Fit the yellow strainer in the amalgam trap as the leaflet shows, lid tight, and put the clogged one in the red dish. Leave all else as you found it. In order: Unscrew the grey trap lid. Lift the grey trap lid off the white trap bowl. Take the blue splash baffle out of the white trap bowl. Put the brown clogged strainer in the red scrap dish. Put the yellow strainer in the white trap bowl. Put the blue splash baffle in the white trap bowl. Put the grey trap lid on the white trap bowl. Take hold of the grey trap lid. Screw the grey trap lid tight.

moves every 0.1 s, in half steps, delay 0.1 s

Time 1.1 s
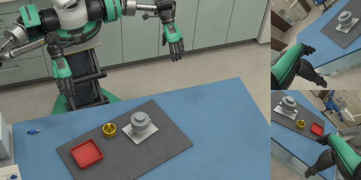C548 R420815548499600500538501407096t515488623i521606624m504606625r487607622l472604602e330796568 L534806592500600500462500593096t515512623i521394624m504394625r488393622l472396602e536809681

hold
B502501499
B507505497
B514509493
B521513490
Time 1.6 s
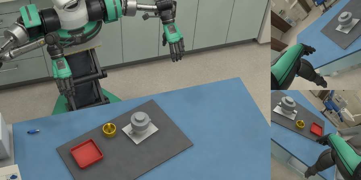C548 R420815547500600500537500407096t515488623i521606624m504606625r487607622l472604602e330796567 L535806590500600500463500593096t515512623i521394624m504394625r488393622l472396602e538809680

B527517487
L503502497 B532520485
R502500499 B535522483
B537523482
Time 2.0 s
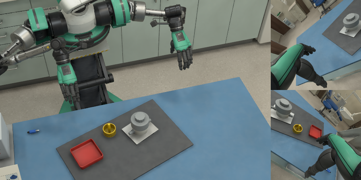C548 R428815538499600500534501406096t515488623i521606624m504606625r487607622l472604602e337796563 L544806576500600500467500594096t515512623i521394624m504394625r488393622l472396602e549809667

B538523481
B538523482
B535522483
B531519485
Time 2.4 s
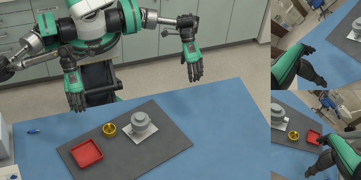C548 R436815525499600501528501404096t515488623i521606624m504606625r487607622l472604602e347796555 L554807557500600501472499596096t515512623i521394624m504394625r488393622l472396602e563809648

B526516488
B521513490
B514509493
B507504497
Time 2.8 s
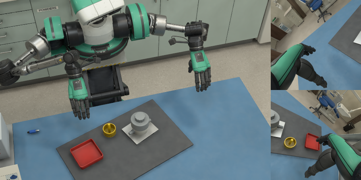C548 R441815517499600501525501403096t515488623i521606624m504606625r487607622l472604602e353796550 L559807545500600501476499597096t515512623i521394624m504394625r488393622l472396602e573809634

hold
hold
hold
hold
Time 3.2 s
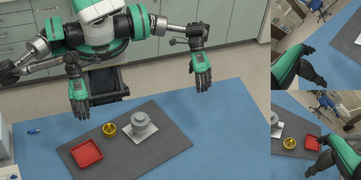C548 R440815517499600500525501403096t515488623i521606624m504606625r487607622l472604602e354796549 L559806544500600500476500597096t515512623i521394624m504394625r488393622l472396602e575809632

hold
hold
hold
hold
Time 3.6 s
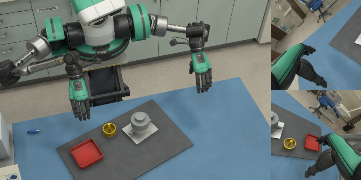C548 R441815516499600501525501403096t515488623i521606624m504606625r487607622l472604602e354796549 L560807544500600501476499597096t515512623i521394624m504394625r488393622l472396602e575809632

hold
Ri501500500m501500500r500484501l500495502
Ri502500500r500456492l502471507
Ri502500500m502500500r502439465l506443491
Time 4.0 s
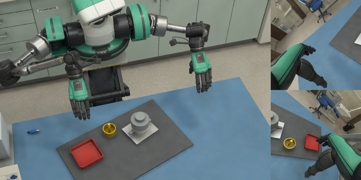C548 R441815516499600501525501403096t515488623i522605624m505606625r487595623l472600605e354796549 L560806544500600501476500597096t515512623i521394624m504394625r488393622l472396602e575809632

Rr503455448l507443463
Rl504470455
Rl500494469
Rl500502489
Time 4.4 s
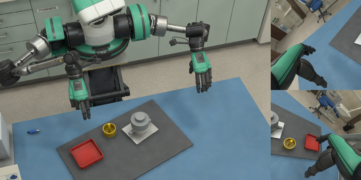C548 R441815517499600501525501403096t515488623i523606624m506606625r490539571l478538567e354796549 L560806544500600500476500597096t515512623i521394624m504394625r488393622l472396602e575809632

Rt500501500i500495501m500498500r500501496l501501496
R494492487501508497500t500507501i500490501m500493500
R486482469504518494500t500511501i500486501m500488500
R477472449505528491500t500515501i501488500m500488500
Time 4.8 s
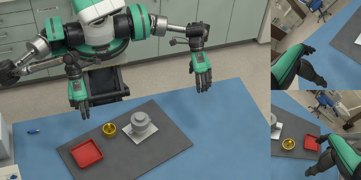C548 R440814515501600501521501402092t515493624i523597626m506601625r490540567l479539560e354795549 L560806544500600500476500597096t515512623i521394624m504394625r488393622l472396602e575809632

R469462433506538489500t500512500i501489500m500488500
R464456420506548484500t500512500i500489500m500488500
R460452413505552482500t500513500i500489500m500488500
R459450409501554484500t500513500i500488500m500488500
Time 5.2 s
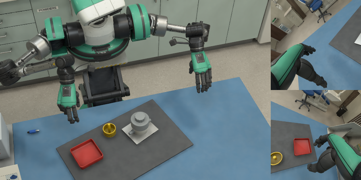C548 R434806499512599504491505401059t515509624i524581626m506585625r490540567l479539560e356794547 L560806544500600500476500597096t515512623i521394624m504394625r488393622l472396602e575809632

R459450409499554483500t500510500i500495500m500488500
R459450411498554481500t500508500i500495500m500495500e529474487
R460450413496554482500t500502500i500497500m500495500e534470487
R460450413494556483500t500499500i500499500m500499500e540468486
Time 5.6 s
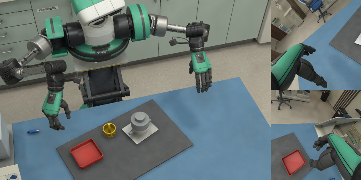C548 R425795479525597497453510412036t515522624i524572626m506573625r490540567l479539560e362789545 L560807544500600500476500597096t515512623i521394624m504394625r488393622l472396602e575809632

R462450412493556484500t500504499i500496499m500496499r500500499l500500499
R462452412491556484500t500501500i500499500m500499500l500499500
R464450411489556485500t500503500i500498500m500498500
R467456418490552487500t500500501i500501500m500501500
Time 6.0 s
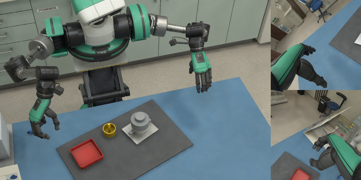C548 R417784460533593481423514437032t515523624i524570625m506570625r490540566l479539559e372782541 L560806544500600500476500597096t515512623i521394624m504394625r488393622l472396602e575809632

R471460427489546490500
R478468442490538493500t500499500l500501500
R484476459491528495500
R492486477493516499500
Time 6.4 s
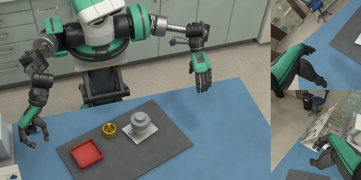C548 R411776445531589466409518463032t515523625i524570625m506571625r490540566l479539560e391772541 L560806544500600501476500597096t515512623i521394624m504394625r488393622l472396602e575809632

hold
hold
hold
R503506512501488502500 L488500492500516500500
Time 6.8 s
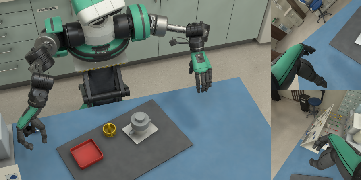C548 R410775443530588462407517467033t515523625i524570625m506571625r490540566l479539560e397769542 L560806544500600500476500597096t515512623i521394624m504394625r488393622l472396602e575809632

R508514527503472503500 L472500482500534500500
R510522546505456506500 L454500472500554500500
R515530561507442510500e397546505 L440500466500570500500
R521538574508430512500 L428502458498584501500
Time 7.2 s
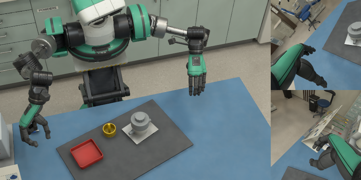C548 R413779450534590472417515446033t515523625i524570625m506571625r490540566l479539560e383776540 L553807540500600501506499600096t515512623i521394624m504394625r488393622l472396602e574812626

R526542581507424515500 L422504454498592501500
R527544584505420515500 L418508454498598501500
R529544583503420516500 L416510455498600501500e460496406
R528544586501420517500 L412512456498598501500e462474416
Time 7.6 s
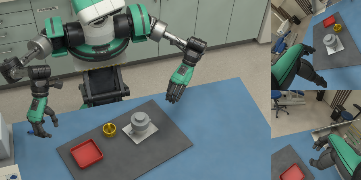C548 R418789468532595495456510411033t515523625i524570625m506571625r490540566l479539560e364786544 L535808530500600500569500572096t515512623i521394624m504394625r488393622l472396602e567816608

R531544587500420515500 L413514458498598501500e460458422
R531542587498420514500 L412516461498598501500e454448422
R531544587494420516500 L411518464498598501500e445438422
R531546587491420515500e460520529 L409522464497596499500e432434423
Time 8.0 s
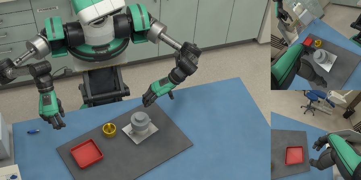C548 R424799487519598509511506401033t515523625i524570625m506571625r490540566l479539560e353793549 L516811521500600501600500506096t515512623i521394624m504394625r488393622l472396602e558808590

R532546589491420513500 L414524466497594499500e419430427
R530546590489422509500 L437532478498588501500e422438443
R530544590488424508500 L465536490498578501500e434450462
R527540582487430506500 L486532498498560501500e455458479
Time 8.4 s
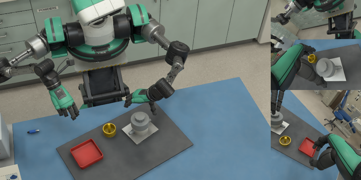C548 R430809506505600507563503422033t515523625i524570625m506571625r490540566l479539560e345798555 L500818515500600501581500442096t515512623i521394624m504394625r488393622l472396602e542794574

R523536571489438505500 L497526499498542501500e471464489
R518528553493454503500 L502514499498522501500e488478497
R513518538494468501500
R507508521497482499500
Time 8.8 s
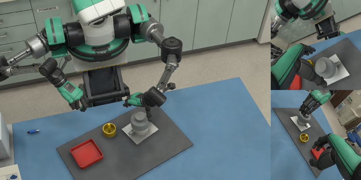C548 R434816519500600501588501453033t515523625i524570625m506571625r490540566l479539560e341801560 L499822515499600500563500422096t515512623i521394624m504394625r488393622l472396602e535786571

L501500502
hold
hold
L497520499t500498501i500502501m500503500r500503500l500502501
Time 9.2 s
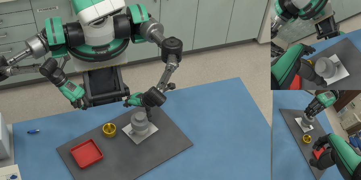C548 R434817521500600500591500458033t515523625i524570625m506571625r490540566l479539560e341801560 L499822515499600500563500422096t515512623i521394624m504394625r488393622l472396602e535786571

L496542500499500498500t500495501m500501500
L496554500t500485503i500507502m500504500
L497554499500500500500t500497501i500502501m500501500r500501500
L500552500t500504499i500499500m500501500
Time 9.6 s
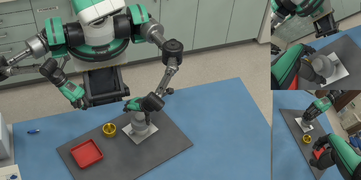C548 R434817521500600500591500457033t515523625i524570625m506571625r490540566l479539560e341801560 L499831515500600500563500422089t515502625i521399626m504397625r488396622l472398603e536790571

L501544502
L501524502
hold
L500498500
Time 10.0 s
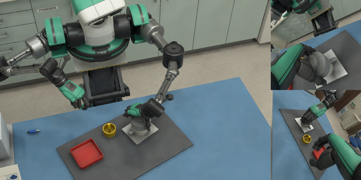C548 R434817521500600500591500457033t515523625i524570625m506571625r490540566l479539560e341801560 L499839515500600500563500422096t515509624i521398625m504397625r488397622l472398603e537794572

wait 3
Lt500493501i500503500m500505500r500505500l500501501
Li500503500
Lt500494500m500505500r500505500
Lt500501500i500495499m500505500r500505500l500503502
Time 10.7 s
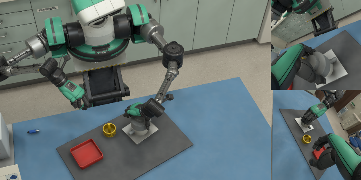C548 R434817521500600500591500457033t515523625i524570625m506571625r490540566l479539560e341801560 L499839515500600500563500422087t515504624i521402627m504401625r488401622l472398604e537794572

Lm500505500r500505500
Lm500505500r500505500l500503502
Lm500505500r500505500
Li500497499m500505500r500505500l500503502
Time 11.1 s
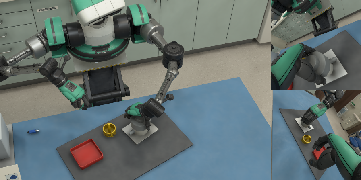C548 R434817521500600500591500457033t515523625i524570625m506571625r490540566l479539560e341801560 L499839515500600500563500422087t515505624i521399626m504408625r488408622l472402606e537794572

Lm499500500r500499500l500503501
Lt500483502i500506502m500504500
Lt501465500i499516503m500509499
Lt502453496i499522503m500513499
L498502501500490500500m500514498e507494506
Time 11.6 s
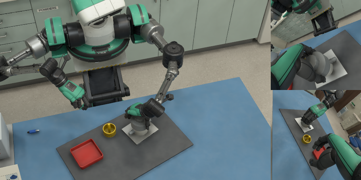C548 R435817521500600500591500457033t515523625i524570625m506571625r490540566l479539560e341801560 L499839515500600500563500422079t516500625i521402627m504409625r488408622l472406607e537794572

L498508501500470500500t502456494i499521502m501515498r500501500l500501501e526498514
R500500500 L497510499500446500500i499520502e546504528
L497508499500422500500t507456495e566508545
L498508496500404500500e580504560
